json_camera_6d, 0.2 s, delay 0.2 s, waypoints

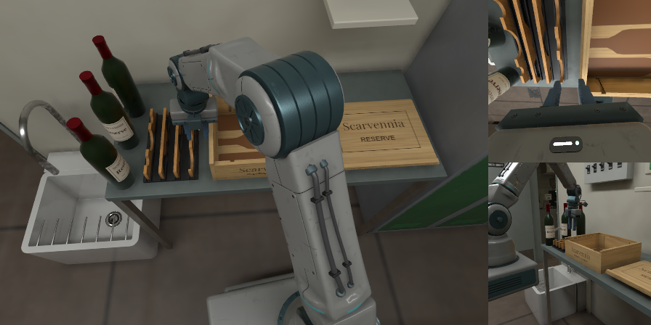R -127 -77 799, -6 51 86, 99 -8 12, 34. Base. Camera 824, -1 -47 -88
{"arm": {"position": [-0.127, -0.077, 0.799], "rotation": [-0.133, -0.856, 0.500, 0.989, -0.084, 0.118], "gripper": 0.034}, "base": [0.000, 0.000, 0.000]}

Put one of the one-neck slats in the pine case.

{"arm": {"position": [-0.158, -0.090, 0.824], "rotation": [-0.088, -0.871, 0.483, 0.996, -0.069, 0.058], "gripper": 0.034}, "base": [0.000, 0.000, 0.000]}
